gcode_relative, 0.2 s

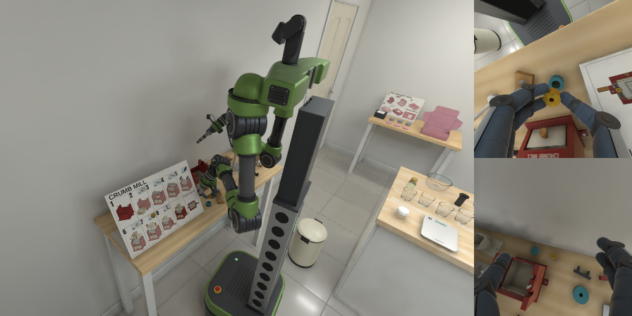R 503 -161 273, 64 9 -76, 14 -99 0, 121, tips 0 -70 145, 12 69 146, -12 69 147. L 290 86 80, 0 -19 -98, 64 75 -14, 15, tips 0 17 146, 12 -14 146, -12 -15 146. Base. Camera -231 955 981, 34 -77 -53, -88 -47 11

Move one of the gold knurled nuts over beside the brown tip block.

T1 G91 G1 X0.0 Y0.0 Z0.0 A0.0 B0.0 C0.0 S121.3
T2 G91 G1 X6.0 Y-16.7 Z6.9 A0.0 B0.6 C0.0 S0.0
